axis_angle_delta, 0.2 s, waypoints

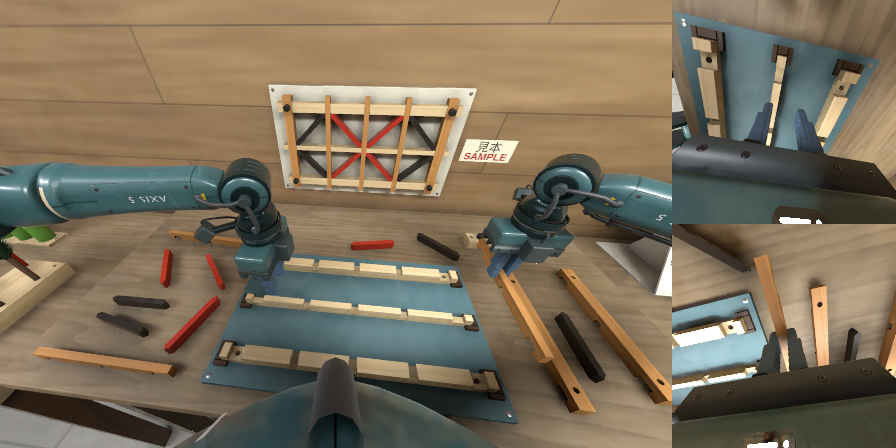R 401 -332 76, 0 -1 -100, -10 -99 1, 11. L 380 117 76, -1 -1 -100, 99 -14 -1, 32. Base. Head 0 40. Camera 114 0 442, 77 0 -64, 0 -100 0

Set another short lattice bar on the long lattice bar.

right position: -2.2 14.8 -0.1; rotation: 0.80 0.36 0.48 0.7; gripper: 0.0
left position: 10.5 11.4 0.2; rotation: 0.60 -0.26 0.76 2.3
base: -0.1 0.0 0.0
head: -0.1 -0.1
